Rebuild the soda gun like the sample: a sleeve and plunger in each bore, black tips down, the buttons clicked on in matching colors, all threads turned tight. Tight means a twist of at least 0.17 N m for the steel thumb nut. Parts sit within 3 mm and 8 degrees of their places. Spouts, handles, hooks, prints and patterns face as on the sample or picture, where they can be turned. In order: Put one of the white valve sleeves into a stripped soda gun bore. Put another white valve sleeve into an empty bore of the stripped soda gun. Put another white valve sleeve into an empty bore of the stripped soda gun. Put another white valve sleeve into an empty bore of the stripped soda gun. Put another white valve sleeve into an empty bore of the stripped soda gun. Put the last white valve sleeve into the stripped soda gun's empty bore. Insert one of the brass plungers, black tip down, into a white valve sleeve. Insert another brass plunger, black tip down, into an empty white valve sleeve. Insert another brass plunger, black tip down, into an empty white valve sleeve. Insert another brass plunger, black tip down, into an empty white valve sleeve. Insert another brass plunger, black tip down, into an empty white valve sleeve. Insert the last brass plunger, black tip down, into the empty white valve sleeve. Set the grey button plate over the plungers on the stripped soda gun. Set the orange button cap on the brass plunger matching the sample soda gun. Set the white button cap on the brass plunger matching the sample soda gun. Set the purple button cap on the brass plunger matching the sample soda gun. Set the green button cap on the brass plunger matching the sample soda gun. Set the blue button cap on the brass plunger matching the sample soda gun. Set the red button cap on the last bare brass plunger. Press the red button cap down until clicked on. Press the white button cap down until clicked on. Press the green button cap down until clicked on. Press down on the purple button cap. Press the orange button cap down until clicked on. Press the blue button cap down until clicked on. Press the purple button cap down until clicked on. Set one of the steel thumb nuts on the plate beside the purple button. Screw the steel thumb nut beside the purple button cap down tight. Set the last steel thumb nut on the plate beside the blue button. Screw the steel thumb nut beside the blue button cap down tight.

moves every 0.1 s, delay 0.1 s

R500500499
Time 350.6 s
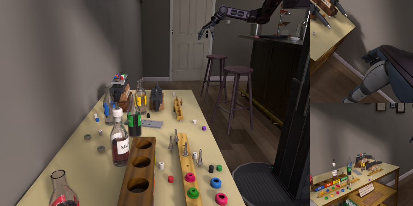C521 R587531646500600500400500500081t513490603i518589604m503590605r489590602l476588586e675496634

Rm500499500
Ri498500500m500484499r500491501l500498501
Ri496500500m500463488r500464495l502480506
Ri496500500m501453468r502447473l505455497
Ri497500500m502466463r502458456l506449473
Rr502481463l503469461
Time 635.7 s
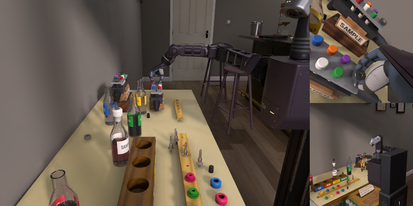C521 R499584552500600500401500515019t507523604i520552604m507556605r492534548l482534544e588543539

R501499500500507500500
R501499500500507500500
R501499500500507500500t513534483m498480490r500501499
R501499500500507500500
R500499500500507500500
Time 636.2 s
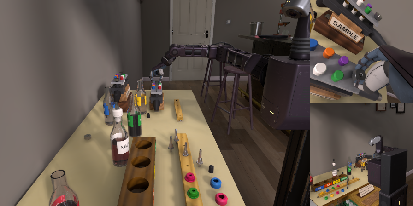C521 R499584552499600500404499527018t508524604i520553604m509556605r492536547l482535543e589543540

R500499499500507500500t514534484m494479490
R500499499500507500500t515534483m494479489
R500499500500507499500
R500499500500507500500t516534483m501482491
R500499499500498501500i497486495m505486494
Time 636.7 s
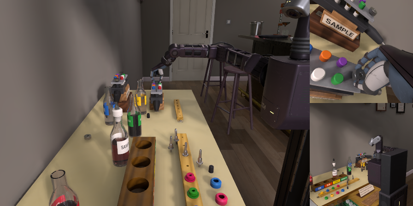C521 R499584552500600499407500538017t509523604i520553604m499553604r492536547l482535543e588542539

hold
Ri497485494m501483492
hold
hold
R500498497t506520493i497491497m499490496
R501497498t500502500i499499500m499499500
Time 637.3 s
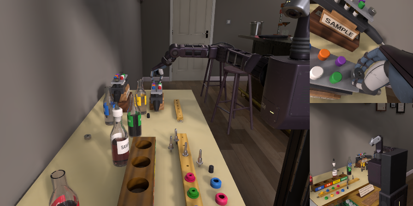C521 R499584553499600499406499535019t512523604i522554605m506555605r492536547l482535543e589543540

R501497498t500498500i500502500m499502500
R501496498t501496500i500504500m500503500
Rt502493500i500507500m500507500r500500501l500500501
Ri499507500m500507499r500499503l500499503
Rt500497500i499503500m500504499
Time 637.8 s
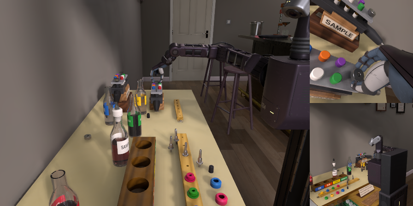C521 R499582552499600499406499535033t512516604i521561605m505562605r492536548l482534544e589542540

Rm500499500r500498505l501499504
Rt500501500r500500503l500500503
Ri499500500r500500503
R500500499r500500502l500500501
Rl500500501
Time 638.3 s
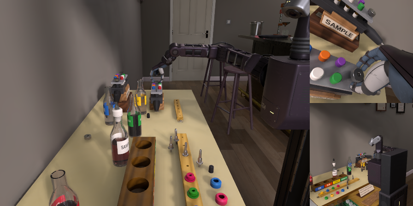C521 R499583553499600499406499535033t512516604i520562605m505562605r492534553l482534548e589542540

R501500499r500499502l501499502
hold
hold
hold
R500499499500492500500
R500499499500484500500
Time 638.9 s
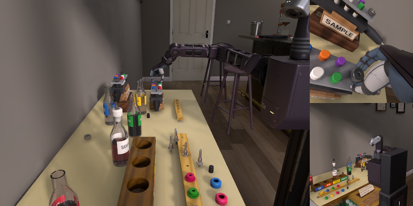C521 R499583552499600499406499534033t512516604i520562605m505562605r492533555l482533550e589543540

R500500499501481500500
R500500499501480500500
R500499499500480500500
R501499499500480499500
R501500499500481499500
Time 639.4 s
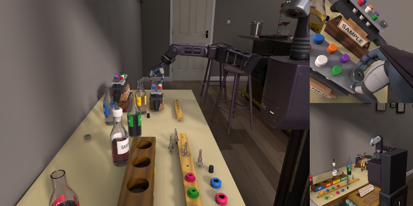C521 R499583553499600499400499499033t512516604i520562605m505562605r492533555l482533550e587543539

R500500499500480500500
R500500499501480500500
R500499498501481500500
R501499499500481500500
R501500499500482500500
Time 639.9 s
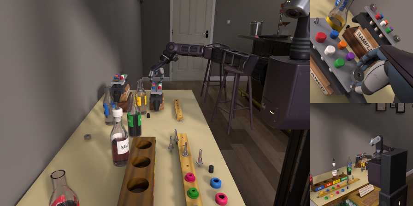C521 R499583552500600500407500464033t512516604i520562605m505562605r492533555l482533550e579544536

R500500499500488500500
hold
hold
hold
R502500499501502500500t500505500i500496500m500495500
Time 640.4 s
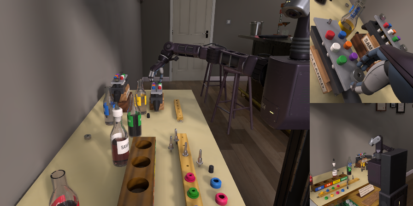C521 R499583553500600499413500451033t512516604i520562605m505562605r492533555l482533550e576544535

R502501499501503500500
Ri500496500m500495500
R501500498500501500500t500504500i500496500m500495500
R501499498500501500500t500504500i500496500m500500499
R501499499500501500500t500499500i500495500m500501499
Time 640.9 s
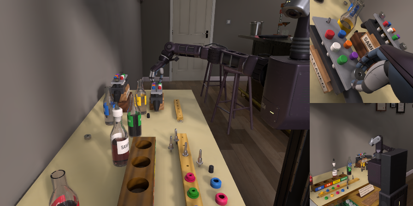C521 R499584552500600500411500454023t512521605i520557605m505557606r492533555l482533550e578544536

R501500499500502500500t501507498i500497499m500495498
Rt502521493i499491497m499487496r500501498l500500498
R501499499500501500500t503529489i498487496m499485495r500500497
R501499499500502500500i498487496
R501499499500509500500m500486494r500500498l501500498e510496503
